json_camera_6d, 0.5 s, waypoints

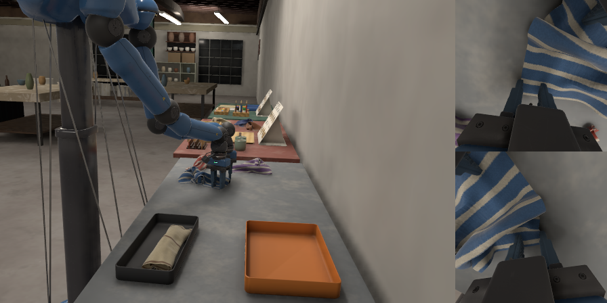R -43 148 1728, -3 97 22, 88 14 -45, 31. L -10 118 1863, -4 97 22, -100 -3 -5, 30. Base. Camera 1342, 4 -97 -22
{"right": {"position": [-0.043, 0.148, 1.728], "rotation": [0.471, -0.182, 0.863, 0.881, 0.136, -0.452], "gripper": 0.031}, "left": {"position": [-0.010, 0.118, 1.863], "rotation": [0.045, 0.221, -0.974, -0.998, -0.025, -0.052], "gripper": 0.030}, "base": [0.000, 0.000, 0.000]}

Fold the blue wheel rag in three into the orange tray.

{"right": {"position": [-0.048, 0.149, 1.730], "rotation": [0.471, -0.180, 0.863, 0.881, 0.136, -0.453], "gripper": 0.016}, "left": {"position": [-0.015, 0.119, 1.863], "rotation": [0.035, 0.221, -0.975, -0.999, -0.028, -0.042], "gripper": 0.023}, "base": [0.000, 0.000, 0.000]}
